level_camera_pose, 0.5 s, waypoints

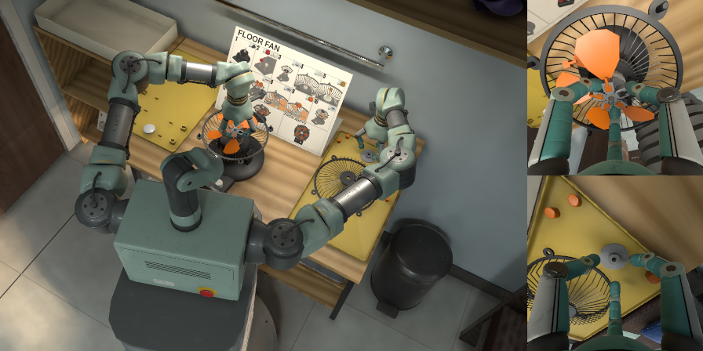R 427 1337 985, 0 100 0, 94 0 -34, 50, tips 0 -33 147, 29 16 146, -28 16 147. L -22 1235 963, 0 100 0, 91 0 -42, 38, tips 0 25 146, 26 -14 147, -23 -13 146. Base. Camera 2167, 4 84 54, 100 -5 0
R607834496500600500594500466050t500500500i500500500m500500500 L495809491500600500591500458038t500500500i500500500m500500500 B500500500

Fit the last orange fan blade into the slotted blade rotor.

Rt500499500m499500500 L495809492500600500597500526023t500492497i484509493m511507495
